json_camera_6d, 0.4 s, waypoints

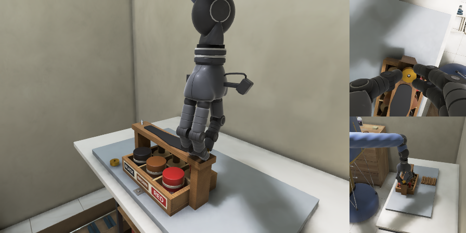R 64 65 439, -2 95 31, -64 23 -74, 19, tips 0 -22 176, 15 20 178, -15 19 178. Base. Camera 376, 3 -95 -31
{"arm": {"position": [0.064, 0.065, 0.439], "rotation": [0.771, 0.212, -0.601, -0.637, 0.228, -0.737], "gripper": 0.019, "thumb": [0.000, -0.022, 0.176], "index": [0.015, 0.020, 0.178], "middle": [-0.015, 0.019, 0.178]}, "base": [0.000, 0.000, 0.000]}

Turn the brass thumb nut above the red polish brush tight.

{"arm": {"position": [0.065, 0.066, 0.437], "rotation": [0.080, 0.311, -0.947, -0.996, 0.001, -0.084], "gripper": 0.004, "thumb": [0.000, -0.009, 0.172], "index": [0.015, 0.012, 0.175], "middle": [-0.015, 0.012, 0.175]}, "base": [-0.001, 0.000, 0.000]}
